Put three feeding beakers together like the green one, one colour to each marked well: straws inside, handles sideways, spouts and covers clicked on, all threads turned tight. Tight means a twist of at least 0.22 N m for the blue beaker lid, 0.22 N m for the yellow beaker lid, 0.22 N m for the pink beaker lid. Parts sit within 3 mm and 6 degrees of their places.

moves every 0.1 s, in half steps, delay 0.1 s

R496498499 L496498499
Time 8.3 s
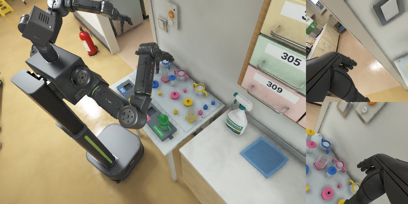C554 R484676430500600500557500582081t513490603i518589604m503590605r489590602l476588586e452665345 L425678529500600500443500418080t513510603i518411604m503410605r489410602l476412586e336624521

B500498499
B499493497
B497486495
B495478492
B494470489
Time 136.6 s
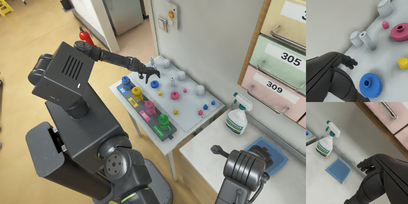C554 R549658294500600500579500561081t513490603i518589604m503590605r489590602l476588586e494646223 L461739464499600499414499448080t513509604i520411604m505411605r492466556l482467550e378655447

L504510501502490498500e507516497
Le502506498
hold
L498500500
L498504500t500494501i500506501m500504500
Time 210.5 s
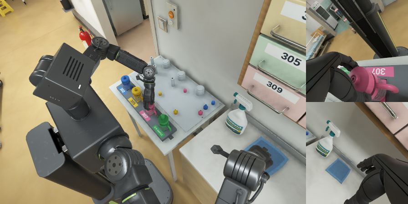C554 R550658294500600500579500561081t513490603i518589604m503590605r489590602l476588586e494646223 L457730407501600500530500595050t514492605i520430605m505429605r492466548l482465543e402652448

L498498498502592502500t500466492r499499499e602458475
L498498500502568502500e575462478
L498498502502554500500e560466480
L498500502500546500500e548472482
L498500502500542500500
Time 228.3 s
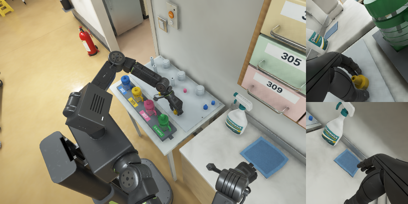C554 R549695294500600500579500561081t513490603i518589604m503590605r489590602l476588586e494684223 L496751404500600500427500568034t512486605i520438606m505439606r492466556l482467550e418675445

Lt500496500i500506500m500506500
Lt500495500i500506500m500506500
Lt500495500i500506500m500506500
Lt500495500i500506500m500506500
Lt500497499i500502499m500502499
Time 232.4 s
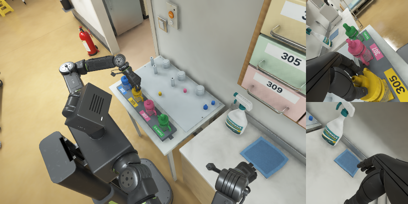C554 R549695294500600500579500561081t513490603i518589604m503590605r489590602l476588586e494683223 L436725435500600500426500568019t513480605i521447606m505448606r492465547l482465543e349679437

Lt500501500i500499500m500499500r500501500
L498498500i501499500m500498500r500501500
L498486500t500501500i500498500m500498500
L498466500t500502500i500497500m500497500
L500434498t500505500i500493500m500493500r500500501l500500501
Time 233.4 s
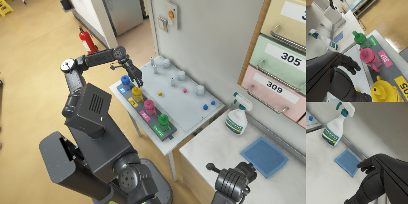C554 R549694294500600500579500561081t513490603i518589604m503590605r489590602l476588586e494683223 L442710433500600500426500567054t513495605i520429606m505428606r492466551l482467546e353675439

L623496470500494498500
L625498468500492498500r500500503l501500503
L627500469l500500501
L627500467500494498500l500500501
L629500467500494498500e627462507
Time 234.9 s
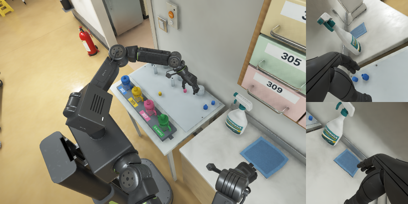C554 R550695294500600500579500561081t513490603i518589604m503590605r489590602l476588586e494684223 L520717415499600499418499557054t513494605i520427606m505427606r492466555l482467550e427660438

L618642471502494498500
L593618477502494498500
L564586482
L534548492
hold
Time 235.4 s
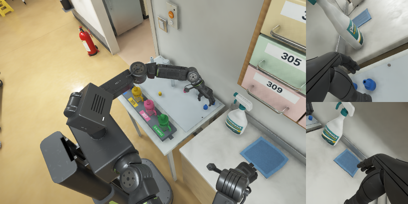C554 R550695294500600500579500561081t513490603i518589604m503590605r489590602l476588586e494684223 L541740410499600500416499554054t513494605i520427606m505427606r492466555l482467550e449679423

hold
hold
hold
hold
L496522497t500497500i500503500m500505500
L497542495
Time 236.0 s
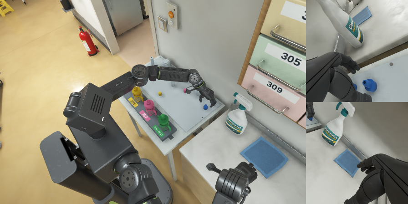C554 R550695294500600500579500561081t513490603i518589604m503590605r489590602l476588586e494684223 L542742410500600500416500554054t513494605i520427606m505427606r492466555l482467550e451682421

L497552495m500505500
L498546498t500497500i500503500m500506500e507528483
L498532500500500498500i500503500m500505500e508518487
L498518502t499497500i500504500m500506500
Lt499497500i500505500m500506500
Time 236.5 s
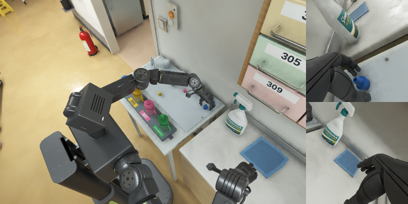C554 R550695294500600500579500561081t513490603i518589604m503590605r489590602l476588586e494684223 L542750409500600500416500554044t513490605i520432606m505435606r492466555l482467550e452687419

L496502499t500496500i500506500m500506500
Lt500496500i500506500m500506500
Lt500495500i500507500m500506500
Lt500495500i500507500m500506500
Lt500494500i500507500m500506500
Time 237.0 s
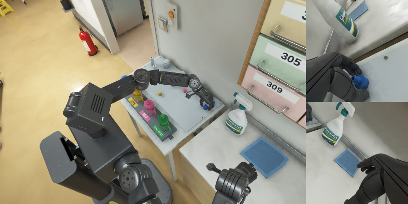C554 R550695294500600500579500561081t513490603i518589604m503590605r489590602l476588586e494684223 L542752409500600500416500554031t513485605i520440606m505444606r492466555l482467550e452688419

Lt500494499i500507499m500506499
Lt500499499i500507499m500501499
L494498501t500497499i500503499m500502499
Lt500492499m500504499
Lt501486498i499503499m500505499r499500498l501500498
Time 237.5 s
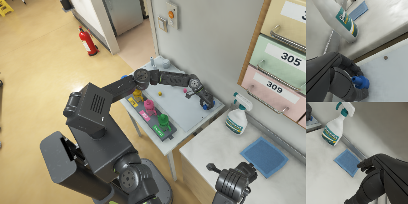C554 R550695294500600500579500561081t513490603i518589604m503590605r489590602l476588586e494684223 L542752409500600500416500554022t512483605i520448606m505448605r492466555l482467550e452688419

Li499505499m499506498
Lt501487497i499506498m499507497r500500497
Li499507498l500500498
Lr500500498
Lt501487497r500500498l500500498
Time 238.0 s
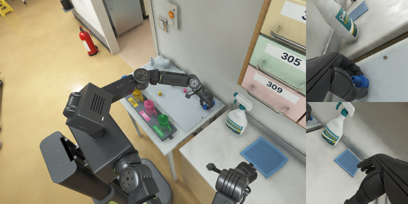C554 R550695294500600500579500561081t513490603i518589604m503590605r489590602l476588586e494684223 L542752409500600500416500554020t513481605i520447605m505449606r492466552l482467547e452687419

Lr500500498l501500498
Li499507498m500507497r500500498
Lt501486497r500500498l500499498
L496492499
L496484501
L478466508r500499499l500499499
L448442522
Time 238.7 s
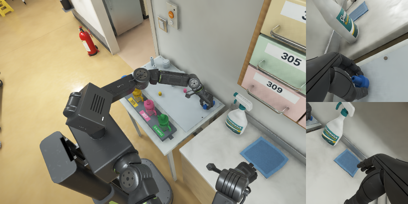C554 R550695294500600500579500561081t513490603i518589604m503590605r489590602l476588586e494684223 L542750409500600500416500554020t513481605i520447605m505449606r492467549l482466544e452687419

L411420536
L374408550e383406602
L352404560r499499499l500500499
L339402564
L337402564e338430568
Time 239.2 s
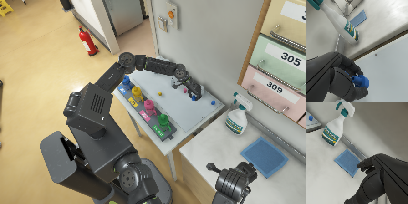C554 R549695294500600501579500561081t513490603i518589604m503590605r489590602l476588586e494684223 L522734418501600501416501554020t513481605i520447605m505449606r492465548l482465543e435672436

L335402565
L335408565
L335420565
L337440566e338500513
L337464566e342516501
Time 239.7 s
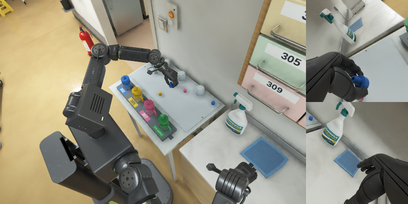C554 R549695294500600501579500561081t513490603i518589604m503590605r489590602l476588586e494684223 L489716432502600501416501554020t513481605i520448605m505449606r491465547l482465543e400662447

L337482566e347528490
L337494566
L337498566
L337500566
L337500566
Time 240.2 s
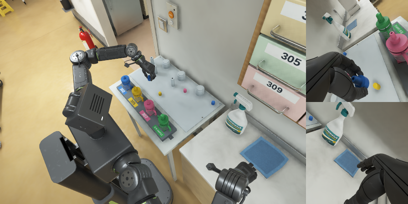C554 R549695294500600500579500561081t513490603i518589604m503590605r489590602l476588586e494684223 L457713445502600500416501554020t513481605i520448605m505449606r491465547l482465543e369668446

L337502566
L356500559
L387500546
L417500533
L435500525
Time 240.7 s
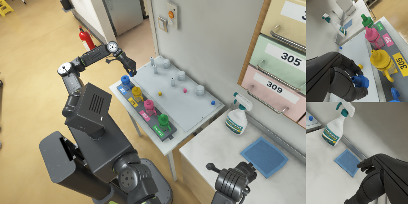C554 R549694294500600500579500561081t513490603i518589604m503590605r489590602l476588586e494684223 L429713457501600500416501554020t513481605i520448605m505449606r491465547l482465543e348679436

Re500500498 L441500523e475496482
Re500500498 L443500523e475480482
Re500500498 L446498521e477470482
Re500500498 L450498518e481470483
L463498512e488478488
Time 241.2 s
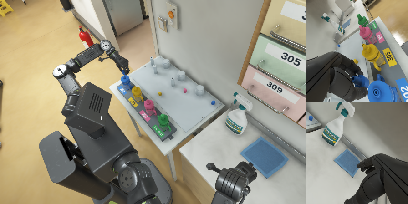C554 R549695294500600500579500561081t513490603i518589604m503590605r489590602l476588586e494683223 L417713462501600500416501554020t513481605i520448605m505449606r491465547l482465543e342678432

hold
hold
hold
Lt502486497i498508498r500499499
hold
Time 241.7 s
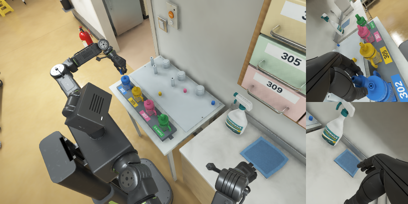C554 R549695294500600500579500561081t513490603i518589604m503590605r489590602l476588586e494683223 L414713463500600500416500554020t513481605i520448606m505449606r491465547l482465543e340675430

hold
hold
L500500498
hold
hold
L498500498
L498500498
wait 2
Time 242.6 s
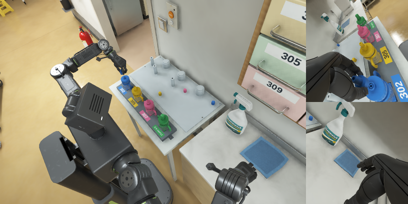C554 R549695294500600500579500561081t513490603i518589604m503590605r489590602l476588586e494683223 L414713463500600500416500554020t513481605i519448606m505449606r491464547l482465542e340675430

L500516498
L503534496
L505550497
L505552497
L503544496
L501532496
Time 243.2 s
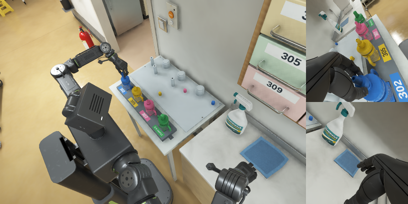C554 R549695294500600500579500561081t513490603i518589604m503590605r489590602l476588586e494683223 L415720463500600500416500554020t513481605i519448606m505449606r491464547l482465542e341676431

L500520498
L498512498
hold
Lt500486497
hold
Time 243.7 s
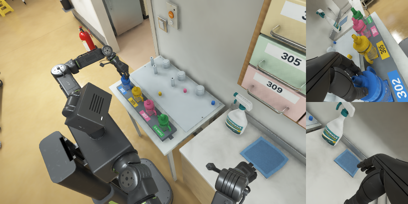C554 R549695294500600500579500561081t513490603i518589604m503590605r489590602l476588586e494683223 L415725463500600500416500554020t513481605i519448606m505449606r491464547l482465542e341676431

hold
Lt500493499i500504499m500503499
Lt501500500i500499500m500501500
Lt501501500m500499500
L498498500t501501500i500498500m500498500
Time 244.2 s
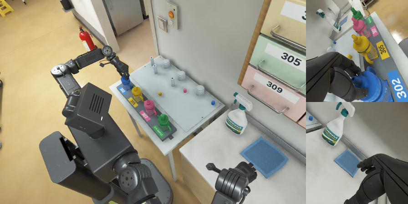C554 R549695294500600500579500561081t513490603i518589604m503590605r489590602l476588586e494683223 L415725463500600500416500554021t512482605i520448606m505449606r491464547l482465542e341676431

L498484500t500502500i500498500m500497500
L498466500t500502500i500497500m500497500
L500434498t500507500i500490500m500489500r500501503l500501503
L507414495t500511499i500485499m500485499
L528420489500502500500i500487499m500486499r500502506l501502505
